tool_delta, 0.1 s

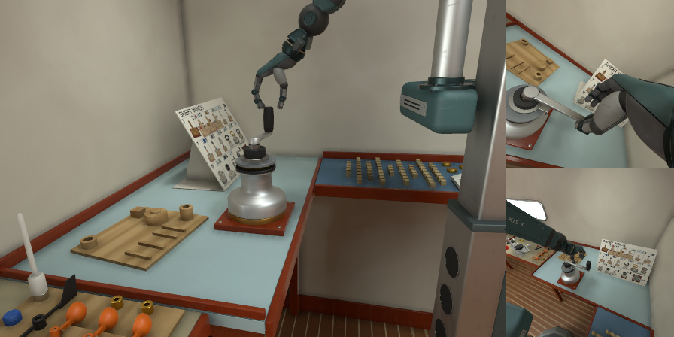R 44 115 955, -2 100 -4, -89 0 45, 42, tips 15 18 124, 21 76 126, 4 76 126. Base. Camera 408, -1 30 95, 100 4 0

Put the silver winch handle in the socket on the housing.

R499478475505495495501t500499500i500500501m500500500 B500500500
